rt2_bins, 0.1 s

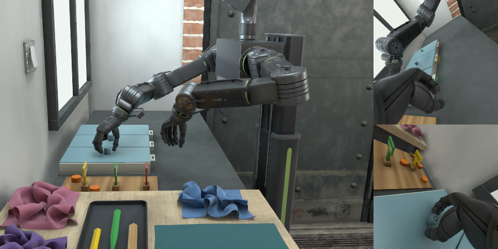R 595 104 62, 3 1 -100, 93 38 3, 38, tips 12 15 104, 20 65 105, 6 65 105, -9 34 52, -19 33 47. L 376 234 112, -8 -3 -100, -32 95 0, 18, tips 13 -24 104, 17 -55 105, 4 -55 105, -11 -55 102, -23 -56 92. Base. Camera 695 1467 501, -26 -93 -25, -96 26 3

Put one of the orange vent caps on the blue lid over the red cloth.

0 128 128 128 128 128 128 130 129 127 128 128 128 128 128 128 128 128 127 129 128 128 128 128 128 128 128 128 128 197 128 128 128 128 128 128 128 128 128 128 128 128 128 128 128 128 128 128
